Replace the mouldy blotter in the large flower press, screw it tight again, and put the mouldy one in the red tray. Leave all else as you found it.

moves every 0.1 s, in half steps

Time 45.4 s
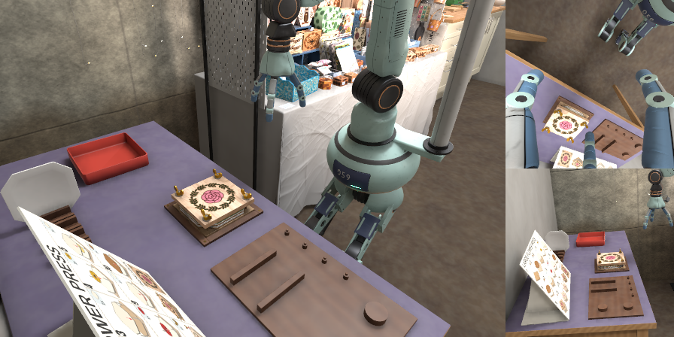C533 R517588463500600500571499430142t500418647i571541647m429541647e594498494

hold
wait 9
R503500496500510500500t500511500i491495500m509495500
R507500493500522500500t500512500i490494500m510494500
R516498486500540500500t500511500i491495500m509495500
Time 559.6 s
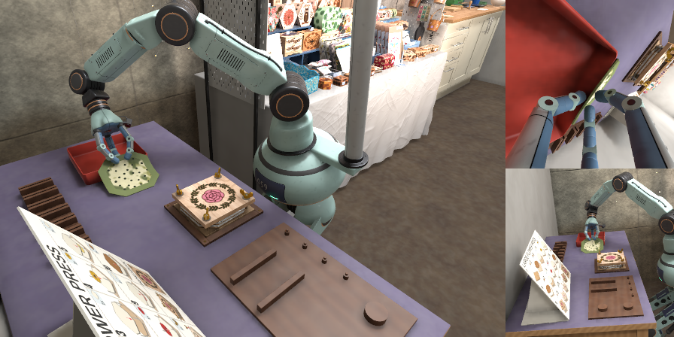C533 R404628455543571444543429444016t500486647i515508646m486508647e451538483

Rt500505500i496498500m505498500
Rt500505500i496498500m505498500
Rt500505500i496498500m505498500
Rt500501500i496498500m505497500
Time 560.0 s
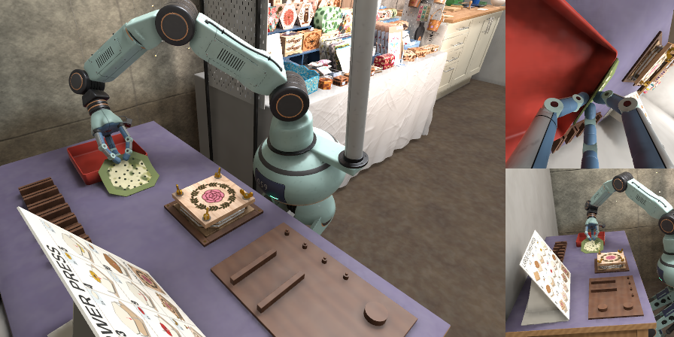C533 R404628455543571444543429444007t500490647i511507647m490507647e451537483

Ri496497500m505496499
Rt500499499i496497500m506496499
Ri495497500m505496499
Ri495496500
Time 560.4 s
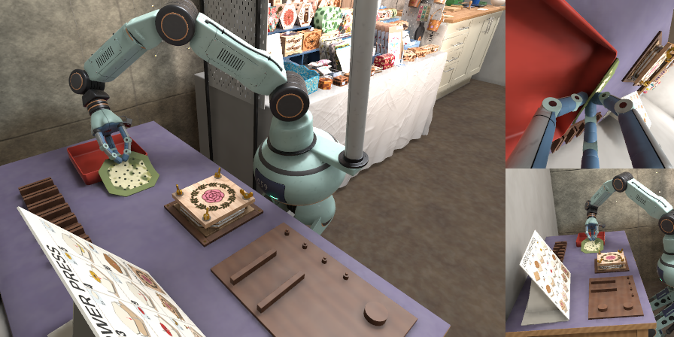C533 R404628455543571444543429444004t500488647i508505648m493505648e451537483

Rt500504499i496497498m504496497
Rt500507497i493495494m508494494
Rt500510495i489493491m512492491
Rt500510495
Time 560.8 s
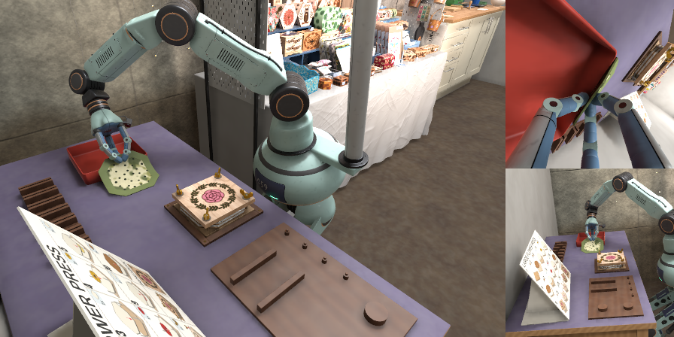C533 R404628455543571444543429444001t500490646i507504646m495504647e451537483

Rm512492492
R500490500
R500480500
R502468498
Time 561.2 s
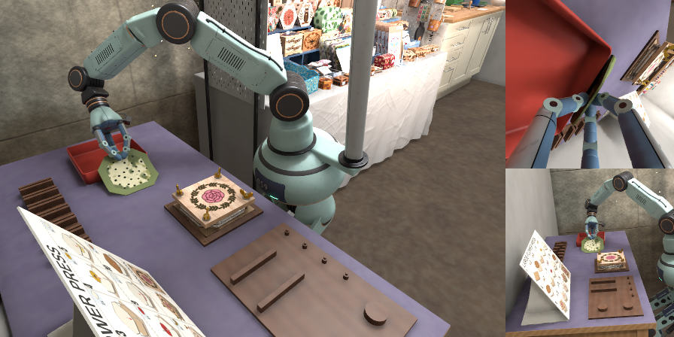C533 R404625455543571444543429444000t500490646i506504646m495504647e452536483

R503458496
R507440491
R512428485
R515420482500502500500
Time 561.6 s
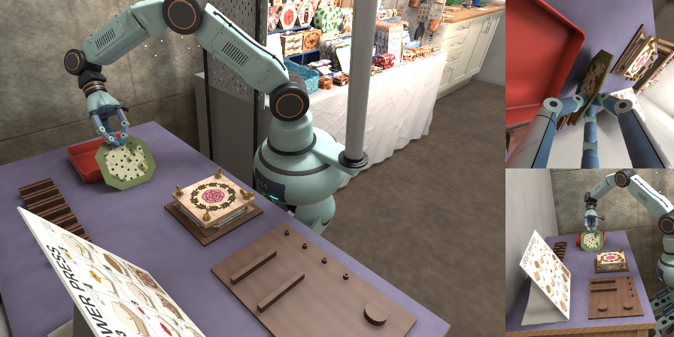C533 R406611452543571444543429444000t500490646i506504646m495504647e457530482

R510420483500508498500
R499428494500522498500
R483440506498540500500
R467460520498562500500
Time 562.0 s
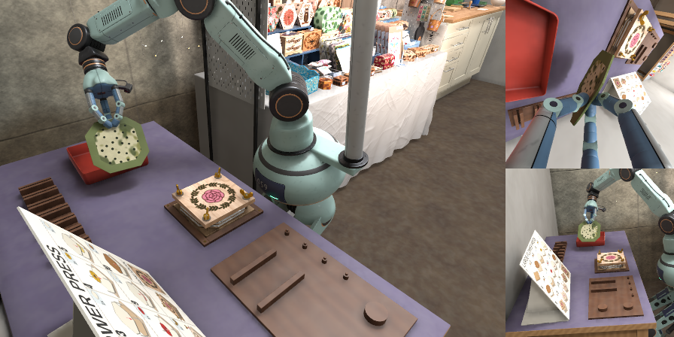C533 R405598451533571438533429437000t500490646i506504646m495504647e465521482

R455480532500578500500
R458496541500588500500
R470506542500590502500
R480514546500590502500
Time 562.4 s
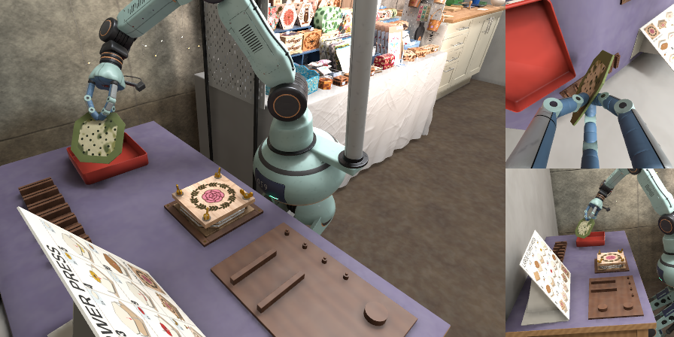C533 R394596460484570431484429432000t500490646i506504646m495504647e477512485

R488520545500588500500
R492524543502584500500
R495522538502576500500
R496516528502556500500
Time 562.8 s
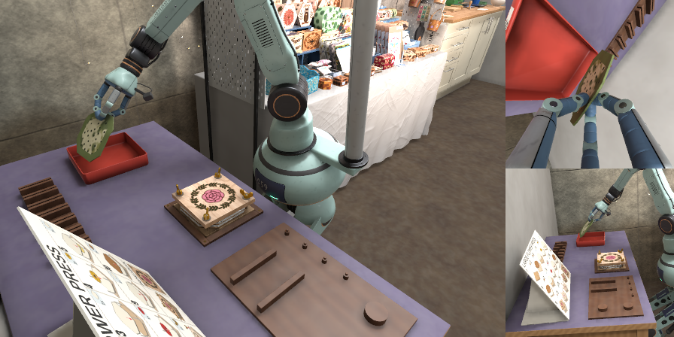C533 R392601470449570451448429452000t500490646i506504646m495504647e491505482

R496510516502534500500
R497504508502516500500
hold
R500500500500500500500
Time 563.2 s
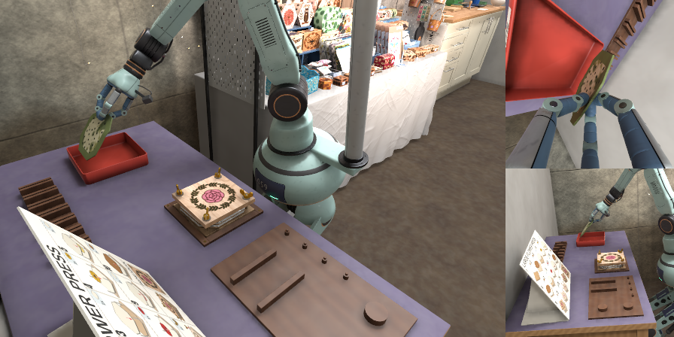C533 R391601472444571457443429458000t500490646i506504646m495504647e494504480

hold
hold
R498510498
R498522498
R498536500500502500500
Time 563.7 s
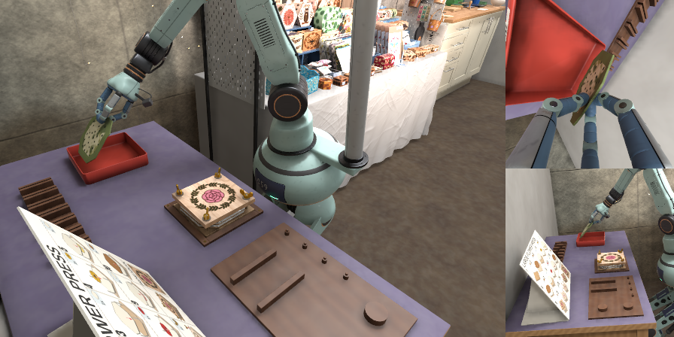C533 R391604471444571457443429458000t500490646i506504646m495504647e492504481

R498544502
R503546504502502498500
R509544507503502496500
R513540510503500494500
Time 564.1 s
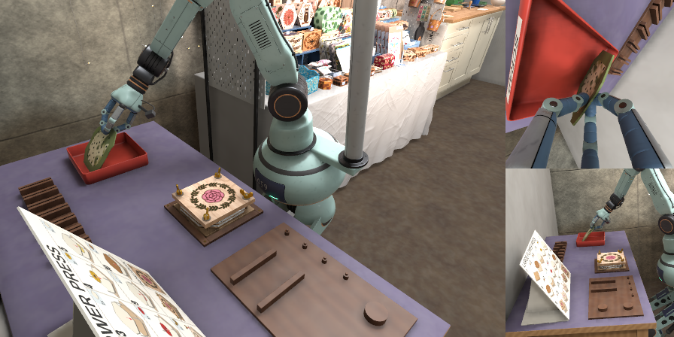C533 R392614473444572459442431458000t500490646i506504646m495504647e487507481

R515538512505500493500
R515536512510500489500
R515534510512500485500
R511532506513500482500
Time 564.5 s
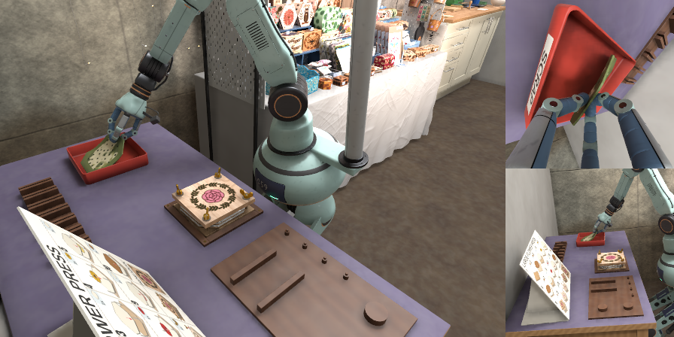C533 R395622475451580464436439453000t500490646i506504646m495504647e484508482

R507528505515500480500
R503522504515500482500
R502516502512500483500i490494494m511492493
R500512500510500485500t500503497i495497496m505496495
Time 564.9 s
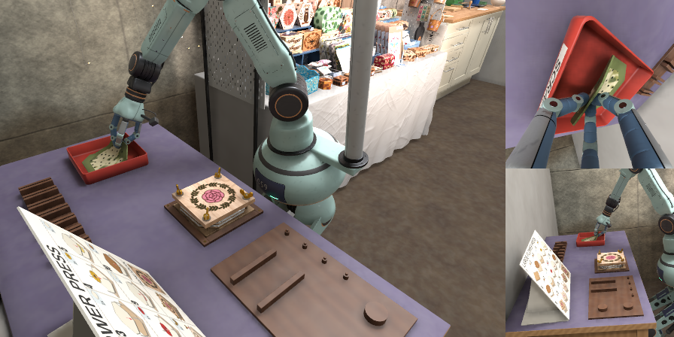C533 R396627476463588472429453448000t500490646i506504646m495504647e481510481

R498506500510500489500t500494499i505503499m494502498
R500504500510500487500t500488500i512506500m487506500
R502502500510500485500t500488501i513507501m486507501
R502502502510500487500t500491501
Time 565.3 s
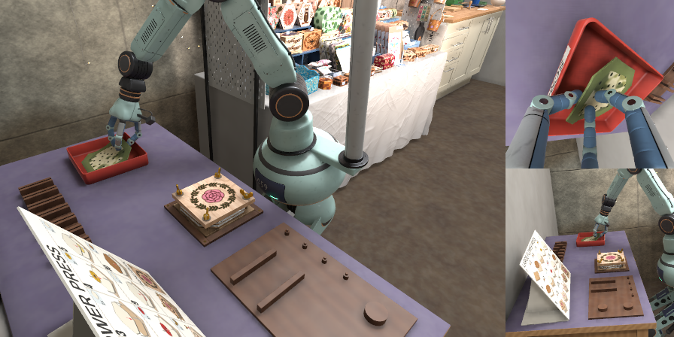C533 R397628476471593478425464445024t500478646i517510646m483510646e480511480

R502502502510502489500t500497501
R504502503510500489500
R504502503510500489500
R503500504508500489500
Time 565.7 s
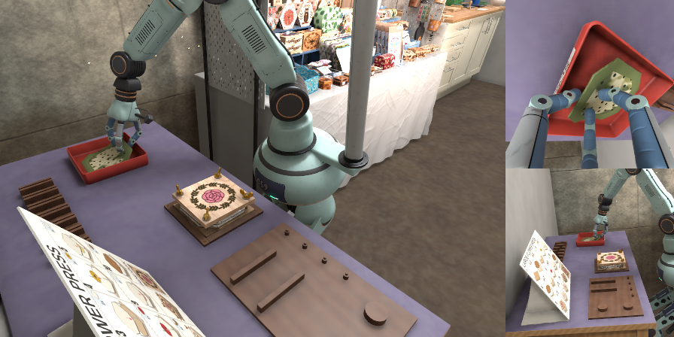C533 R398629477479597485422474443030t500477647i520512646m480512647e478512479

R505500505508500489500
R504500503505500493500
hold
hold
hold
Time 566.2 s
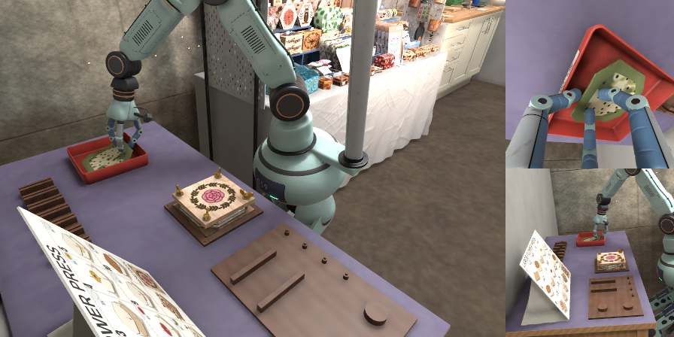C533 R398629477483598488421479442030t500477647i520512646m480512647e477513478

R502492500503500496500
R502480502505500493500t500495500i505503500m495503500
R503460504507500491500t500486500i513507500m487507500
R505440505510500489500
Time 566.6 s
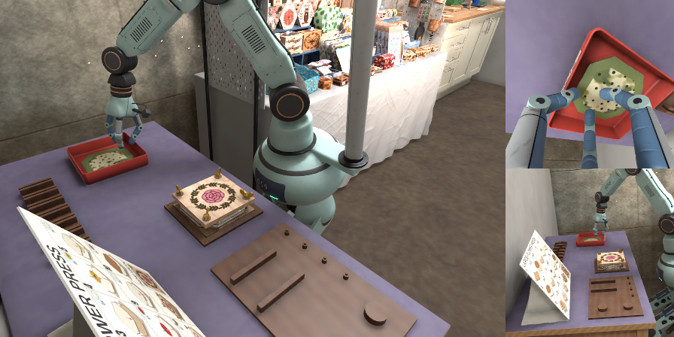C533 R399624478488599491420484441040t500472647i524514646m476514647e479512478

R511418508507500491500
R518402513505500493500i503502500m497502500
R529396522502500498500t500487500i511506500m489506500
R538400529498500502500t500476500i520512500m480512500
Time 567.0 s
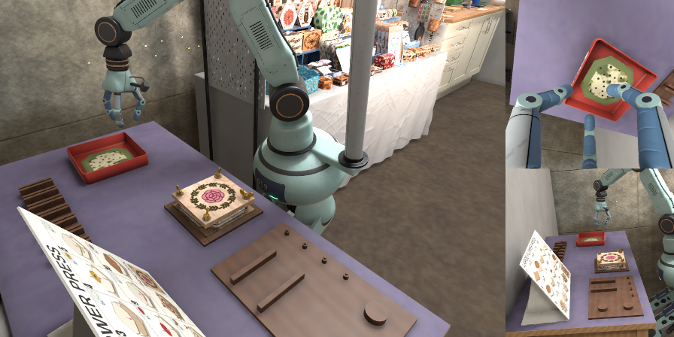C533 R403604481492600494420490441062t500461647i534519647m466519647e488506478

R537416527496500503500t500466500i529517500m471517500
R531432522497500504500t500467500i531518500m469518500
R520456515t500479500m478513499
R511474510498500500500
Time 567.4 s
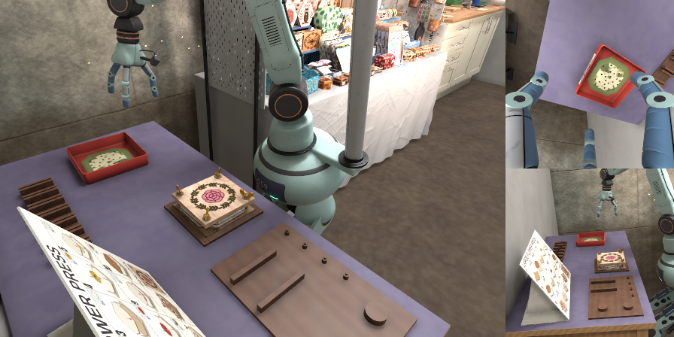C533 R410589486489599492420487441141t500422648i568539647m432539648e500502478

R503488504t500495499i503502499
R502496502500500500500
Rt500499499
hold
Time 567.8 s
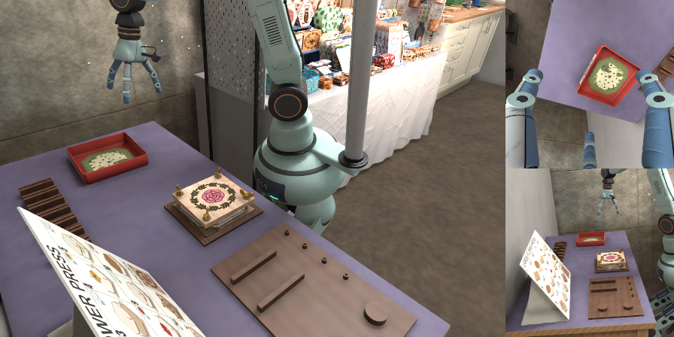C533 R410587486489599492420486441142t500417647i571541647m429541647e501501479

hold
hold
hold
hold
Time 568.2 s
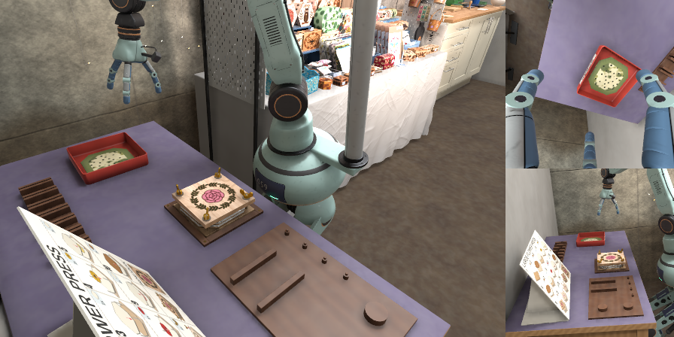C533 R410587486489599492420486441142t500418647i571541646m429541647e501502479

hold
hold
hold
hold
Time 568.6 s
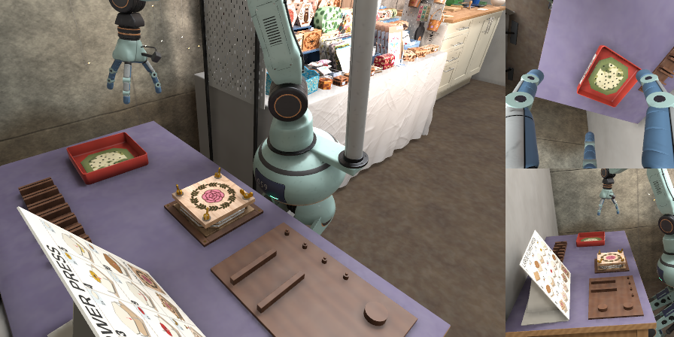C533 R410587486489599492420486441142t500418647i571541646m429541647e501502479

done
